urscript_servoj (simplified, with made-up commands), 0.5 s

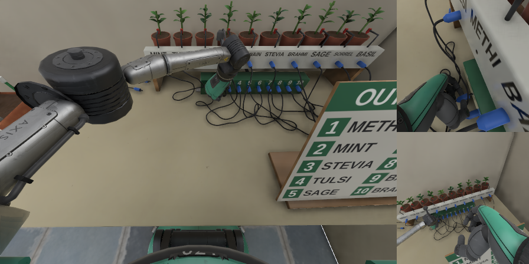R joints 96 82 -19 119 -75 107 -90, 365 -289 426, 21 61 -76, 83 -52 -20, 14, tips 17 26 106, 17 68 108, 6 43 74, -10 41 66, -22 39 60. L joints 99 -5 -95 55 -109 83 -12, 638 -94 33, 42 -46 -79, 5 -85 52, 2, tips 18 -34 106, 18 -57 108, 7 -45 62, -10 -43 56, -22 -42 51. Torso joints 177. Base. Head 0 43. Camera 170 0 409, 57 0 -82, 0 -100 0
right: servoj([1.6833, 1.4329, -0.3377, 2.0780, -1.3112, 1.8642, -1.5645])
right: rq_move(217)
right: set_thumb([0.017, 0.026, 0.106])
right: set_index([0.017, 0.068, 0.108])
right: set_middle([0.006, 0.043, 0.074])
right: set_ring([-0.010, 0.041, 0.066])
right: set_little([-0.022, 0.039, 0.060])
left: servoj([1.7277, -0.0823, -1.6659, 0.9523, -1.9063, 1.4465, -0.2045])
left: rq_move(249)
left: set_thumb([0.018, -0.034, 0.106])
left: set_index([0.018, -0.057, 0.108])
left: set_middle([0.007, -0.045, 0.062])
left: set_ring([-0.010, -0.043, 0.056])
left: set_little([-0.022, -0.042, 0.051])
set_torso([0.177])
set_base([0.000, 0.000, 0.0000])
set_head([0.0011, 0.7495])

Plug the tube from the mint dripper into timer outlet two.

right: servoj([1.6809, 1.4334, -0.3391, 2.0766, -1.3128, 1.8620, -1.5665])
right: set_thumb([0.017, 0.027, 0.105])
right: set_ring([-0.010, 0.040, 0.065])
right: set_little([-0.021, 0.039, 0.060])
left: servoj([1.7243, -0.1109, -1.6648, 0.8874, -1.9048, 1.4348, -0.2402])
left: rq_move(255)
left: set_thumb([0.020, -0.057, 0.092])
left: set_index([0.023, -0.035, 0.093])
left: set_middle([0.007, -0.045, 0.063])
left: set_ring([-0.010, -0.043, 0.057])
left: set_little([-0.021, -0.041, 0.052])
set_base([0.000, 0.000, -0.0001])
